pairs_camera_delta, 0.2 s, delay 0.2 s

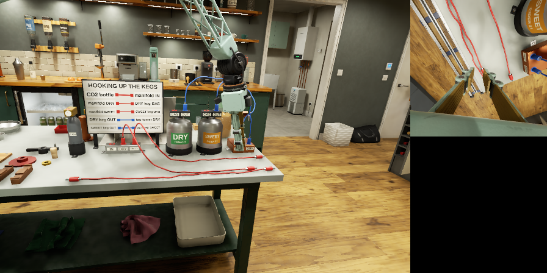R 153 32 1026, 15 91 37, 34 -40 85, 30. Camera 497, 5 -94 -33

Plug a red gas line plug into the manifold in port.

position x=-68 y=-23 z=-24 rotation rx=+0.8 ry=+14.0 rz=+12.2
